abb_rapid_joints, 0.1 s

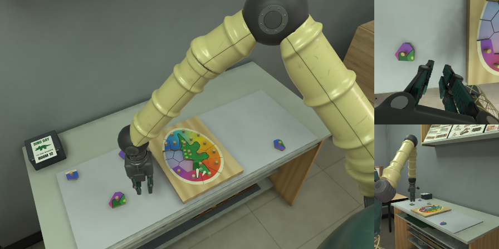R joints 138 0 21 105 -23 -37 84, 712 -42 99, 0 0 -100, -77 -64 0, 24. Torso joints 520. Camera 284 319 944, 39 -57 -72, -84 -55 -2
MoveAbsJ [138.2,-0.2,20.5,105.0,-22.6,-37.3,84.4], vmax, fine, tool0;
g_MoveTo 24.0;
Set_torso [519.5];

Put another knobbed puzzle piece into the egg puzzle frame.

MoveAbsJ [134.3,-0.5,21.1,97.6,-22.8,-41.0,81.6], vmax, fine, tool0;
